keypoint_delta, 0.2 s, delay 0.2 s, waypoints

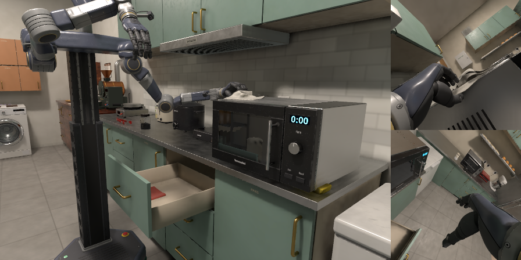R -199 -90 943, 0 100 0, 60 0 -80, 96, tips 15 -12 123, 21 106 124, 4 106 125, -13 107 122, -28 104 102. L 226 73 1271, 45 47 -76, -24 88 41, 30, tips 15 -24 125, 21 -69 125, 4 -69 125, -12 -70 122, -28 -72 109. Camera 1271, 0 19 98, 100 0 0

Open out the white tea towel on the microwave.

R500500500500500501500500501 L500499499502492498497512506t500493499i500504500m500505500r500505500l500505500
